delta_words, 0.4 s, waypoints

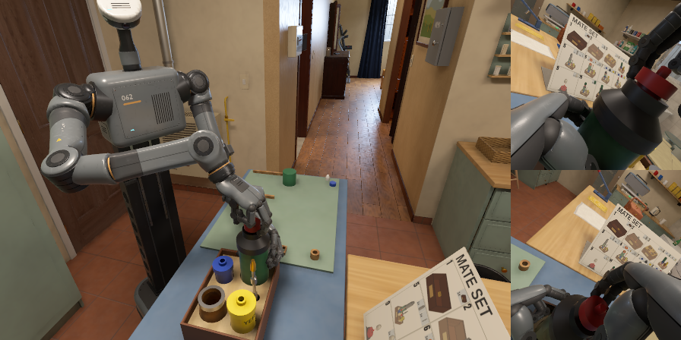R -31 435 551, -3 100 0, 87 3 -49, 56, tips 17 10 124, 27 83 124, 6 83 125, -13 40 66. L -22 549 557, -43 34 -83, -89 -1 46, 72, tips 16 -5 124, 28 -93 125, 6 -93 125, -14 -43 56. Base. Camera 663, -2 46 89, 100 4 0

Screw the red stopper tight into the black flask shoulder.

R right 1 up 2 near 1 ccw 16 tipright 1 close 2t500500500i500498501m500498500r500500500 L down 1 near 1 tipaway 0 close 15t498487500i501506501m500506499r500500500 B500500500
